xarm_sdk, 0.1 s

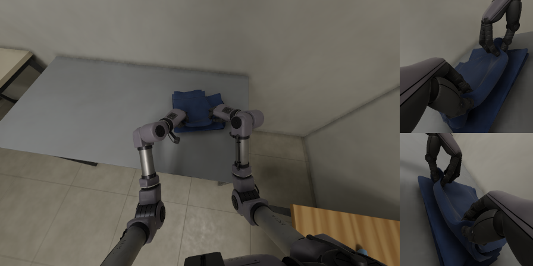R 553 -136 72, 20 16 -97, 72 64 26, 4, tips 15 52 121, 22 69 126, 5 73 124, -13 68 121, -32 67 110. L 561 24 74, 21 -21 -96, -78 56 -29, 4, tips 15 -41 123, 21 -59 127, 5 -60 124, -12 -58 120, -29 -53 110. Base. Head -8 66. Camera 219 -8 689, 40 -6 -91, -14 -99 0
right.set_servo_cartesian([553.5, -135.5, 72.1, 165.2, 0.4, 131.5])
right.set_gripper_position(39)
right.move_thumb(15.3, 51.6, 120.8)
right.move_index(22.4, 68.6, 126.1)
right.move_middle(5.0, 73.4, 124.2)
right.move_ring(-12.6, 67.8, 120.9)
right.move_little(-32.3, 67.1, 109.8)
left.set_servo_cartesian([560.7, 23.7, 73.9, -163.3, -2.6, -126.7])
left.set_gripper_position(33)
left.move_thumb(15.3, -40.6, 123.1)
left.move_index(21.4, -58.8, 127.3)
left.move_middle(5.0, -59.9, 124.5)
left.move_ring(-11.8, -58.4, 120.4)
left.move_little(-29.2, -52.6, 109.8)
base.move(0.0, 0.0, 0.0)
head.move(-8.0, 66.0)

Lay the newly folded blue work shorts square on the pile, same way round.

right.set_servo_cartesian([550.1, -137.2, 65.6, 165.3, 0.4, 131.5])
right.set_gripper_position(0)
right.move_thumb(19.2, 72.2, 109.0)
right.move_index(20.4, 48.2, 119.8)
right.move_middle(5.0, 71.1, 123.8)
right.move_ring(-12.7, 65.3, 120.3)
right.move_little(-32.4, 66.9, 109.8)
left.set_servo_cartesian([552.5, 24.0, 66.6, -163.5, -2.6, -126.8])
left.set_gripper_position(0)
left.move_thumb(18.9, -67.3, 110.1)
left.move_index(19.4, -35.1, 117.5)
left.move_middle(5.0, -53.4, 121.5)
left.move_ring(-11.8, -56.9, 119.9)
left.move_little(-29.6, -52.4, 109.8)
